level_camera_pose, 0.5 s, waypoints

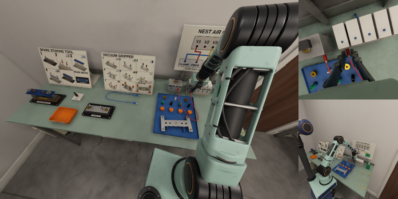R 329 580 535, 3 96 26, 99 1 -15, 21. Base. Camera 650, 0 79 61, 100 0 0
R582645384503596526599501485021 B500500500

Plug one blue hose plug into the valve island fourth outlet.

R570635377507596525595501469021
